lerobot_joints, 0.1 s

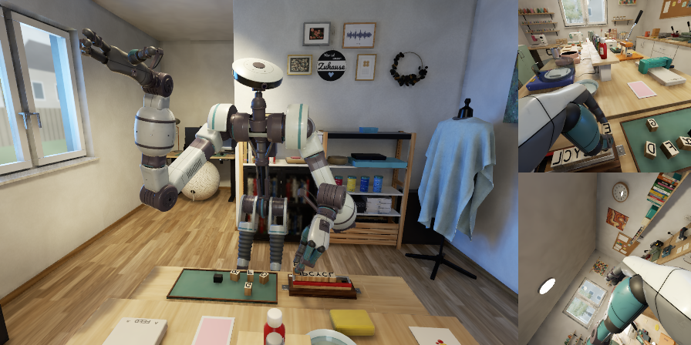R joints 65 16 -1 127 13 -75 101, 705 -222 710, 75 64 16, 63 -77 12, 119, tips 21 -14 152, 30 130 154, 6 130 155. L joints 17 25 3 125 34 -80 37, 597 244 83, 10 -45 -89, -98 -21 0, 11, tips 21 -36 153, 24 -78 155, 9 -56 78. Torso joints 537. Base. Camera 1339 273 546, -95 -20 -22, -21 98 1
{"right_j1.pos": 64.7, "right_j2.pos": 16.4, "right_j3.pos": -0.6, "right_j4.pos": 127.0, "right_j5.pos": 13.2, "right_j6.pos": -74.7, "right_j7.pos": 100.7, "right_grip.pos": 100, "right_thumb_x.pos": 21.3, "right_thumb_y.pos": -13.6, "right_thumb_z.pos": 151.9, "right_index_x.pos": 29.9, "right_index_y.pos": 129.6, "right_index_z.pos": 153.6, "right_middle_x.pos": 5.7, "right_middle_y.pos": 130.3, "right_middle_z.pos": 154.5, "left_j1.pos": 16.9, "left_j2.pos": 25.3, "left_j3.pos": 2.7, "left_j4.pos": 125.1, "left_j5.pos": 34.4, "left_j6.pos": -80.5, "left_j7.pos": 37.3, "left_grip.pos": 9, "left_thumb_x.pos": 21.3, "left_thumb_y.pos": -35.8, "left_thumb_z.pos": 153.0, "left_index_x.pos": 23.7, "left_index_y.pos": -78.5, "left_index_z.pos": 154.7, "left_middle_x.pos": 8.8, "left_middle_y.pos": -55.6, "left_middle_z.pos": 78.4, "t1.pos": 537.2, "forward.pos": 0.0, "left.pos": 0.0, "turn_left.pos": 0.0}

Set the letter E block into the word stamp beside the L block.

{"right_j1.pos": 64.7, "right_j2.pos": 16.4, "right_j3.pos": -0.6, "right_j4.pos": 127.0, "right_j5.pos": 13.1, "right_j6.pos": -74.7, "right_j7.pos": 100.7, "right_grip.pos": 100, "right_thumb_x.pos": 21.2, "right_thumb_y.pos": -13.5, "right_thumb_z.pos": 151.9, "right_index_x.pos": 30.0, "right_index_y.pos": 129.5, "right_index_z.pos": 153.6, "right_middle_x.pos": 5.7, "right_middle_y.pos": 130.2, "right_middle_z.pos": 154.5, "left_j1.pos": 12.7, "left_j2.pos": 29.5, "left_j3.pos": 9.9, "left_j4.pos": 124.1, "left_j5.pos": 41.9, "left_j6.pos": -78.5, "left_j7.pos": 33.2, "left_grip.pos": 0, "left_thumb_x.pos": 22.9, "left_thumb_y.pos": -51.3, "left_thumb_z.pos": 149.0, "left_index_x.pos": 25.7, "left_index_y.pos": -64.0, "left_index_z.pos": 150.5, "left_middle_x.pos": 8.8, "left_middle_y.pos": -55.7, "left_middle_z.pos": 78.1, "t1.pos": 537.2, "forward.pos": 0.0, "left.pos": -0.1, "turn_left.pos": 0.0}
